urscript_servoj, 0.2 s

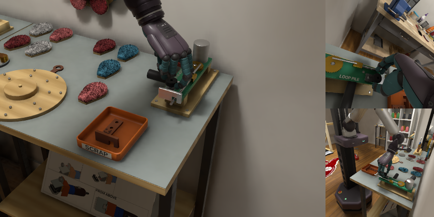R joints -9 52 -8 81 -36 58 120, 600 -81 80, 0 1 -100, -8 -100 -1, 31, tips 15 24 125, 24 70 125, 6 70 125, -10 41 61, -21 39 56. Torso joints 713. Base. Camera 24 -483 519, 64 48 -60, 62 -79 4
servoj([-0.1485, 0.9035, -0.1380, 1.4148, -0.6297, 1.0185, 2.0956])
rq_move(172)
set_thumb([0.015, 0.024, 0.125])
set_index([0.024, 0.070, 0.125])
set_middle([0.006, 0.070, 0.125])
set_ring([-0.010, 0.041, 0.061])
set_little([-0.021, 0.039, 0.056])
set_torso([0.713])
set_base([0.000, 0.000, 0.0000])

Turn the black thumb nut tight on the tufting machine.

servoj([-0.1273, 0.7768, -0.1513, 1.6842, -0.9609, 0.5512, 1.8605])
rq_move(173)
set_index([0.024, 0.069, 0.125])
set_middle([0.007, 0.070, 0.125])
set_ring([-0.010, 0.041, 0.063])
set_little([-0.022, 0.039, 0.058])
set_torso([0.714])
